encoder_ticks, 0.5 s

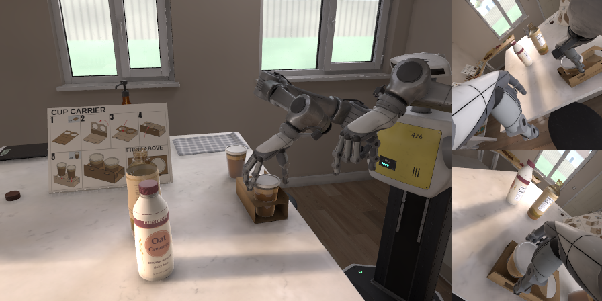R joints 104 52 -86 112 72 -88 104, 675 -105 105, 0 0 -100, 93 -36 0, 98, tips 9 -5 134, 25 110 136, 6 107 135, -11 108 131. L joints 103 66 -67 118 87 -78 62, 609 119 217, 0 0 -100, -95 30 0, 53, tips 11 -3 134, 16 -98 136, 7 -47 80, -11 -44 71. Torso joints 585. Base. Camera 1289 545 540, -54 -76 -35, -81 58 -1
3232,2638,1070,3318,2866,1051,3227,98,9,-5,134,25,110,136,6,107,135,-11,108,131,3225,2795,1282,3392,3033,1156,2750,53,11,-3,134,16,-98,136,7,-47,80,-11,-44,71,585,0,0,2048

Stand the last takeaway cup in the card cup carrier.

3297,2660,1101,3284,2943,1013,3176,104,8,-10,133,25,113,134,6,112,135,-11,113,131,3226,2794,1282,3391,3034,1155,2750,53,11,-3,134,16,-98,135,7,-47,80,-11,-44,71,584,0,0,2048
